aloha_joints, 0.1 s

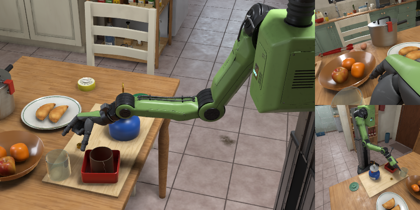R joints 18 7 78 -41 68, 668 -211 135, 55 45 -71, 64 -77 0, 67, tips 15 -9 124, 15 102 125, 6 43 74, -10 40 66. Torso joints 788. Base. Camera 483 984 1086, -7 -82 -56, -100 8 1
[0.312, 0.130, 1.367, -0.712, 1.179, 0.70, 0.015, -0.009, 0.124, 0.015, 0.102, 0.125, 0.006, 0.043, 0.074, -0.010, 0.040, 0.066, 0.788, 0.000, 0.000, 0.000]

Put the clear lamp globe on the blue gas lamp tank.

[0.382, 0.122, 1.251, -0.666, 1.167, 0.70, 0.015, -0.009, 0.124, 0.015, 0.102, 0.124, 0.006, 0.043, 0.075, -0.010, 0.040, 0.066, 0.788, 0.000, 0.000, 0.000]
